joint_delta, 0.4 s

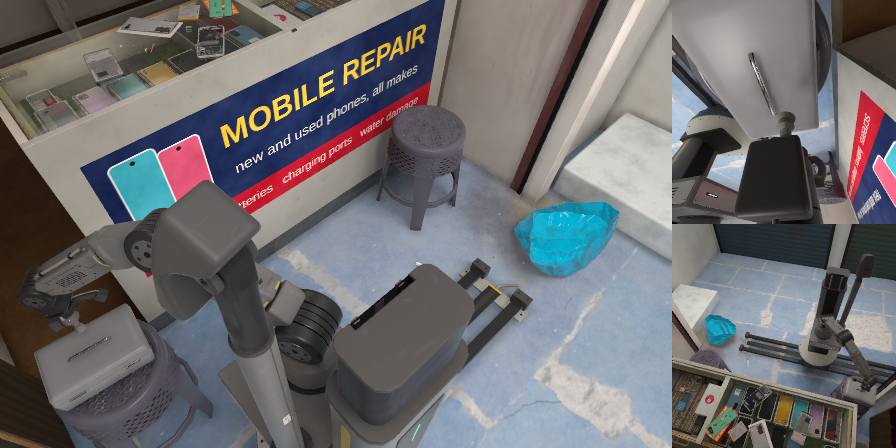R joints -25 56 23 72 -23 57 -33, 522 374 592, 1 0 -100, 100 -9 1, 40. Torso joints 205. Base. Camera -295 225 1638, 48 -41 -78, -66 -75 -1

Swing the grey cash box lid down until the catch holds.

R541368520659523477509500 B500500500
